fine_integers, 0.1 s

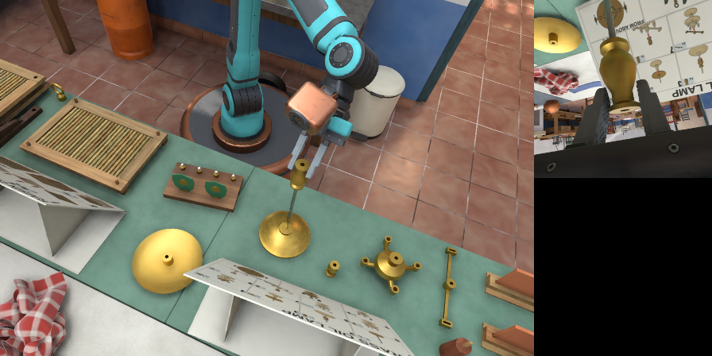R 632 351 298, 70 -12 -70, 17 99 0, 30. Camera 1095 395 890, -56 -14 -81, -34 94 8
63229,35091,29764,2001,23401,-856,2994

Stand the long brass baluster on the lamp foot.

63167,34997,27709,1895,22228,-964,2667
